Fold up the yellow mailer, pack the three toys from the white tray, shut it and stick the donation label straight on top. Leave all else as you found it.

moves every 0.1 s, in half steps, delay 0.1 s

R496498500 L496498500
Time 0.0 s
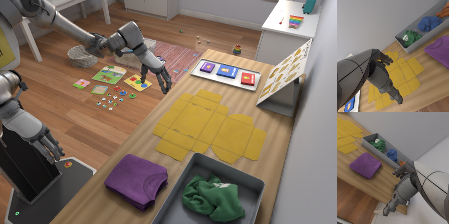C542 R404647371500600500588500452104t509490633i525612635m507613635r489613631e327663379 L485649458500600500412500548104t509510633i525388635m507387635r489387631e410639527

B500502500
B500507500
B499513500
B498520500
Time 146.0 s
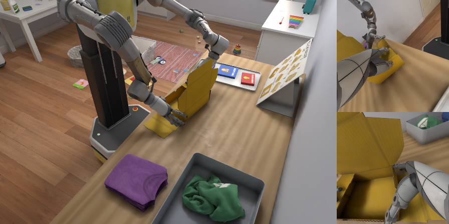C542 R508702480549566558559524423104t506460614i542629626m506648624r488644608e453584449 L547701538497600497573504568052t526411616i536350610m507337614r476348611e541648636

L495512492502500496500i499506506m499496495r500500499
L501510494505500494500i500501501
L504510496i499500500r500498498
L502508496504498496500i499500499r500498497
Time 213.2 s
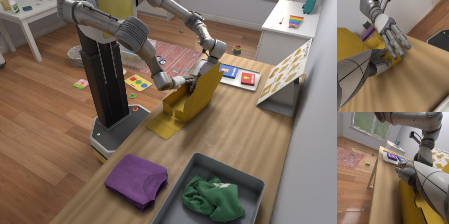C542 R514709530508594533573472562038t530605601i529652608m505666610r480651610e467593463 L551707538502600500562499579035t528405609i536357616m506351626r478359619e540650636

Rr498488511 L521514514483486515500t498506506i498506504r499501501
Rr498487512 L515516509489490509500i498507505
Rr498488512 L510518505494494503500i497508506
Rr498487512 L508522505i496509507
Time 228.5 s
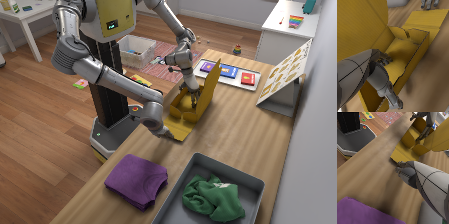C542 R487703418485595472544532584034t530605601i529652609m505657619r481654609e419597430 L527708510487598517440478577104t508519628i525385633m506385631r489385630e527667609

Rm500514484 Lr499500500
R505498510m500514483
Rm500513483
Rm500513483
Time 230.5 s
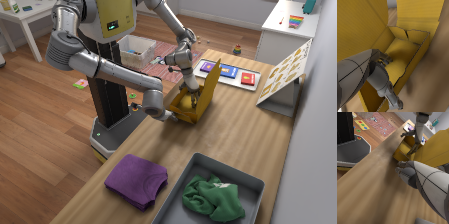C542 R492693436491598481546521586039t530605601i529652609m504668606r481654609e416589429 L527708510487598517439479577104t508519628i525385633m506385631r488387631e528668609

R519470552m501500501
R521478554502500500500
R521490556506500499500m500501500
R521502558508500497500m500503498e520506506
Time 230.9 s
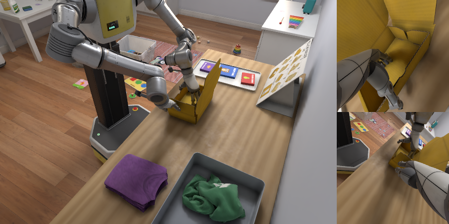C542 R495687445490598482546521586038t530605601i529652609m505666609r481654609e419585430 L527708510487598517439479577104t508519628i525385633m506385631r488387631e528668608

R519510554510500495500m500502498e520510506
R518512548510498495500m501500500e514520503
R516514542511498493500e506528501
R513518533510500495500m502503496e508530501
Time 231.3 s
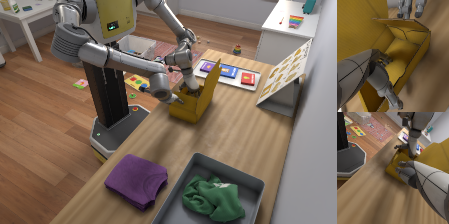C542 R499689458494599489546513588037t530605601i528652609m504664612r481654609e422588431 L527708510487598517439479577104t508519628i525385633m506385631r488387631e528667608

R512520527508500495500
R510520525508500495500
R507514517
Rm500501500
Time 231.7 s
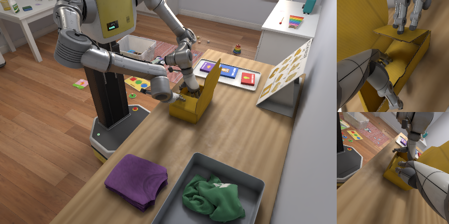C542 R501692463498600496547504588038t530605601i528652609m505666609r481654609e422593431 L527708510487598517440479577104t508519628i525385633m506385631r488387631e528668608

hold
R502500502
Rm499499501
Rr500500499
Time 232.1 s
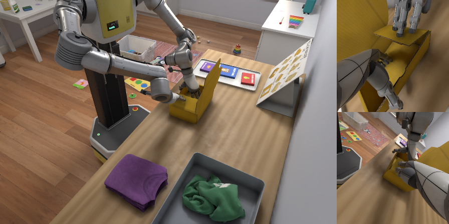C542 R501693464498600496547504588039t530605601i528652609m505667609r481654609e422593431 L527708510487598517440479577104t508519628i525385633m506385631r488387631e528668608

Rt500498502i502504495
Rt499495505i504505494m500501499r499501498
Rt498493507i507505493m501502497r497505494
Rt497489510i507504494m501503496r495508491
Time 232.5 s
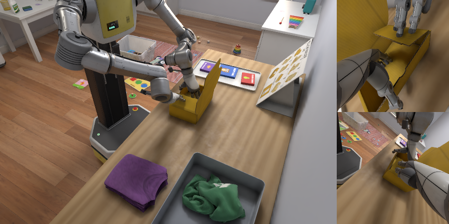C542 R502693464498600496547504588043t530602604i531655605m505667609r481651612e422593431 L527708510487598517440479577104t508519628i525385633m506385631r488387631e528668608

Rr495508490
Rt498492507m501503496r496505493
Rt499494505m501503495
hold
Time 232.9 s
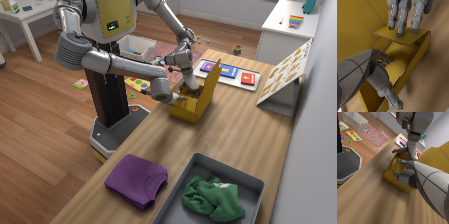C542 R502693464498600496547504588054t527591614i537656603m505667609r476659602e422593431 L527708510487598517440479577104t508519628i525385633m506385631r488387631e528668608

R506504503500496500500i500501499m501501498r500499502
R520520504506486499500i500497503m501497503r501495506
R536536505512480495500
R533538513510482495500
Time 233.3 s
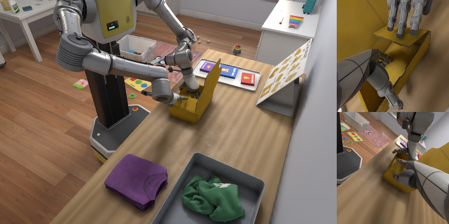C542 R504695464500600500542501591055t526588616i537654605m506664613r476655607e425601432 L527708510487598517439479577104t508519628i525385633m506384631r488387631e528668608

R522530518506490499500i499496504m499501499r500501499
R514522519500496500500i499494506m499501498r500501498
R510516519494500501500i499494507r500501499e523500510
R507510511490500503500i499493506e521484508
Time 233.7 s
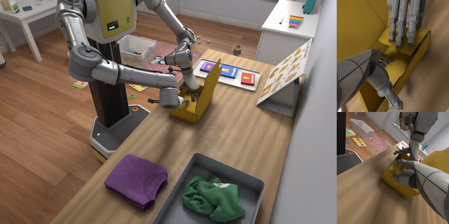C542 R508700467501600504535496594052t526587617i536649611m507662615r476652611e429606434 L527708510487598517439479577104t508519628i525385633m506385631r488387631e528668608

R507506509488500505500i499494505m500507492r500501499e523480508
R507508507485500507500i500502498r500500499e529478511
R508506505483502507500e529474511
R508506505483502507500m500503495
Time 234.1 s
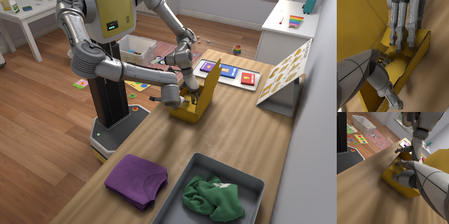C542 R509701468499600498535502594055t526585619i536646614m506666611r476652611e432603435 L527708510487598517439479577104t508519628i525385633m506385631r488387631e528667608

R508504505484502505500r500502498
R508506505484500505500t501504497i500499501m500501498r499507492
R508506505485500507500t501506495i499498502m500501499r499505494
R508506505485502507500r499503496
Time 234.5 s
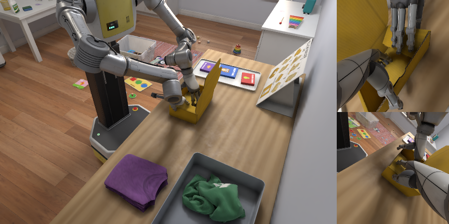C542 R509701467496599487534513593057t525584619i536649611m506666610r477652611e437598437 L527708510487598517439479577104t508519628i525385633m506385631r488387631e528667608

R508504505486502505500
R508506505488502503500t502507494
hold
hold
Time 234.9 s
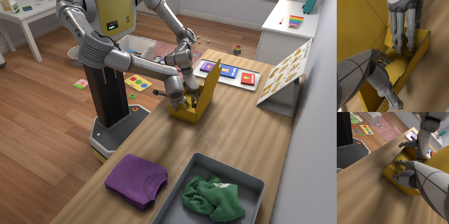C542 R509701467493598481534520592057t526585618i536649611m506667608r476650612e439596439 L527708510487598517439479577104t508519628i525385633m506384631r488387631e528667608

Rt502507494
hold
hold
hold
hold
Rt502507494
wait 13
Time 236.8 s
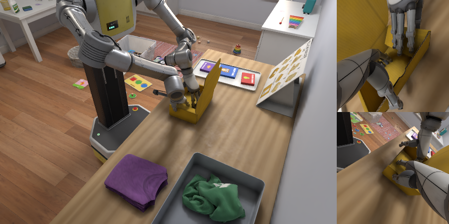C542 R509701467493598481534520592057t526585618i536649611m506667608r476650612e439596439 L527708510487598517439478577104t508519628i525385633m506384631r488387631e528667608

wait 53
Ri499496503m500498502r500502497
Ri498492507m500494506r500498501
Ri497488510m500490510r501493505
Ri497487510m500491509r501494505
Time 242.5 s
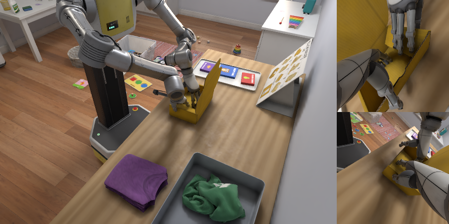C542 R509701467493598481534520592054t526585618i536647612m506663613r477647615e439596439 L527708510487598517439478577104t508519628i525385633m506384631r488387631e528667608

R506504505i497485510m500482515r501494504
Ri498485509m500482513r501494503
Ri498483510m500482512r501495502
Ri498482509m500481510r500495501
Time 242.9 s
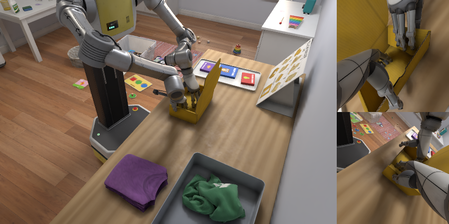C542 R509701467493598481534521592037t526585618i534634622m506642630r479633626e439596439 L527708510487598517439479577104t508519628i525385633m506384631r488387631e528667608

Ri498482508m500481508r500496501
Ri498483507m500481507r500494501
Ri498482506m500482505r502486505
Ri497482505m500482504r502484506
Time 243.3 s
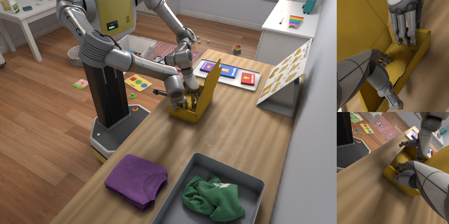C542 R509701467493598481534521592022t526585618i532621628m506624638r479628628e439595439 L527708510487598517439478577104t508519628i525385633m506384631r488387631e528667608

R506504503i497482504m500483503r502482505
Ri497482504m500483503r502483504
Rt502509492i498481504m500483503r502484502
Rt502510492i498480504m500483503r502484502
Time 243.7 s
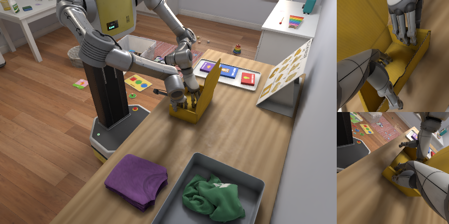C542 R510701468493598481534520592020t525581621i531615630m506618640r481610633e439596439 L527708510487598517440478577104t508519628i525384633m507384631r488387631e528667608

R504506496i498480503m500483502r502484502
Rt503512491i497481503m500484502r502484502
Ri497480502m500485501r502484501
Rt503511491i496480502m500486501r502486500
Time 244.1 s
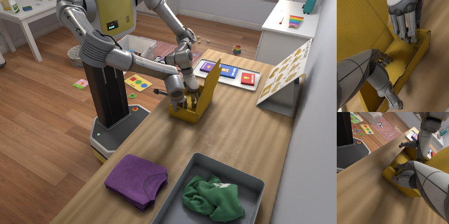C542 R510701468493598481533520592011t525580621i531607632m506608641r482601635e439596439 L527708510487598517440478577104t508519628i525384633m507384631r488387631e528667608

R504504498t502510492i497480500m500484499r502487500
Ri497480500m500483499
Ri497480500r502487500
Ri497479500m500483499
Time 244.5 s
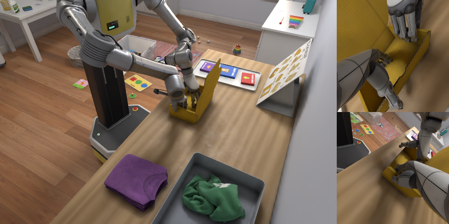C542 R510701469493598481533520592007t524579622i530602632m506601641r482597635e440596439 L527708510487598517440479577104t508519628i525384633m507384631r488387631e528667608

Ri497479500m500483499
Rt503512491r502489500
Ri497479499
Rr502490500
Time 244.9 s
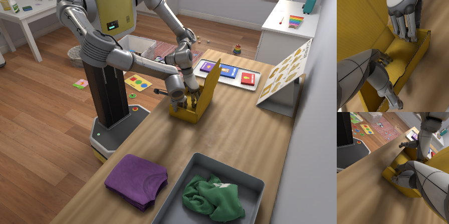C542 R510701469493598481533520592006t524578623i530601633m506600641r483595635e440596439 L527708510487598517440478577104t508519628i525384633m507384631r488387631e528667608

Rt503512491i497478499m500483499
hold
Rm500484499r502491500
hold
Rr502492500
Ri497477499m500484499
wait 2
Rr501493500
Ri496477498
hold
Rr502494500
Ri497477498
Rm501484499
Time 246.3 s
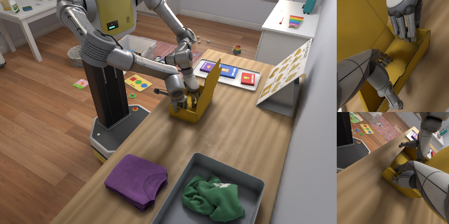C542 R510701469493598481534520592006t524577624i530599632m506599641r483595635e440596439 L527708510487598517440478577104t508519628i526384633m507384631r488387631e528667608

hold
Ri497476498r501495500
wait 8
R501508490500502500500
R501516492504502498500
R501522492506502499500i496477498
R503526492506502499500i496475498m500484498r501495500
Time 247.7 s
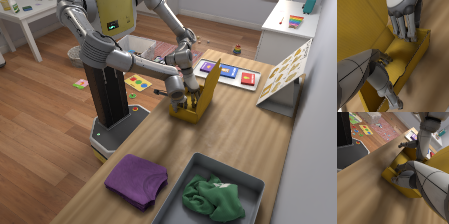C542 R510702469494598483534518592006t524576624i530598632m506597641r483594635e439597439 L527708510487598517440478577104t508519628i526384633m507384631r488387631e528667608

R503530492506502499500i497483500m499483498r502485499
R503532494506502499500i497483500m499483498r502485498
R503536494506502499500m500483498r501485498
R503540494504504498500i497484500m500483498r501485498
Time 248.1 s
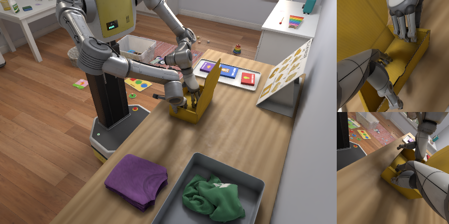C542 R511704470497600492534509594004t523575625i530596632m506594641r484590635e436604438 L527708510487598517440478577104t508519628i525383633m507383631r488387631e528667608

Rt504516489m500484498
hold
R503532494
Rt504516489
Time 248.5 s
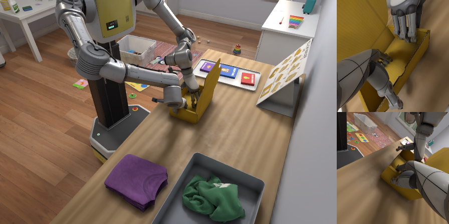C542 R511705470500600497533502594003t523573626i528593633m506591640r484587634e434608437 L527708510487598517439478577104t508519628i525383633m507383631r488387631e528667608

Rt504516489 L501522506
hold
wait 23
R502522496e517492508
R504514498e516488505
